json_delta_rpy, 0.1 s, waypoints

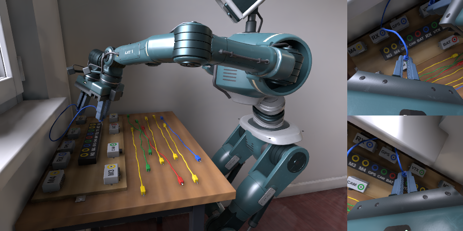R 667 -101 905, 42 6 -91, 62 -75 24, 11. L 581 21 911, 30 -16 -94, -63 -77 -7, 11. Base. Camera 511 822 1155, -22 -93 -30, -97 23 0

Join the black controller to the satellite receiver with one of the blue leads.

{"right": {"position": {"x": 7.3, "y": 15.9, "z": -3.2}, "rotation": {"roll": 4.1, "pitch": -1.4, "yaw": -3.4}, "grip": 0.00}, "left": {"position": {"x": 14.8, "y": 0.2, "z": -3.6}, "rotation": {"roll": -2.9, "pitch": -2.6, "yaw": 0.8}, "grip": 0.00}, "base": {"forward": 0.0, "left": 0.1, "turn_left": 0.0}}
